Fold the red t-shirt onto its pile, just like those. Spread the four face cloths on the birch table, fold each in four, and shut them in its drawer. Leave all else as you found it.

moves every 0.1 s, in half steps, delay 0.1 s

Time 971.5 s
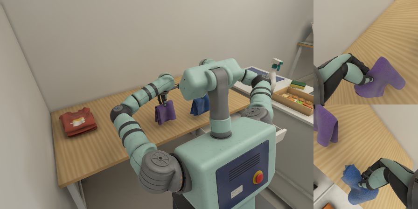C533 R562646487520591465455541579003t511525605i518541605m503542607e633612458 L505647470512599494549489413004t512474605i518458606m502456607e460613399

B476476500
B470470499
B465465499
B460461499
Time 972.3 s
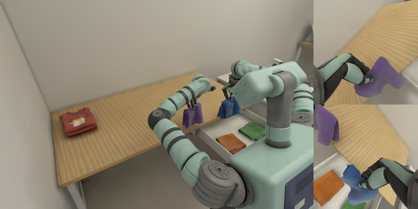C533 R605646475519591465455540580003t511525605i518541605m503542607e672612447 L548646459512599495549490413004t512474605i518458606m502456607e499613388

B454454499
B456456499
B459459499
B463463499
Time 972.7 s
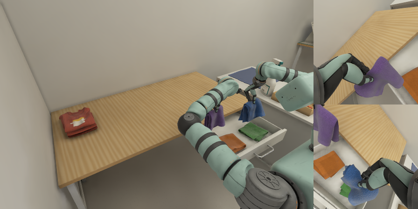C533 R633646467519592465455540580003t511525605i518541605m503542607e700612439 L576646451511599495549490413004t512474605i518458606m502456607e527613381

B468468500
B473474500
B480480500
B487487499
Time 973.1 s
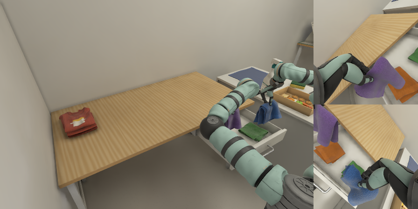C533 R652646462519592465455540580003t511525605i518541605m503542607e720612434 L595646446511599495549490413004t512474605i518458606m502456607e547613375

B494494500
hold
hold
hold
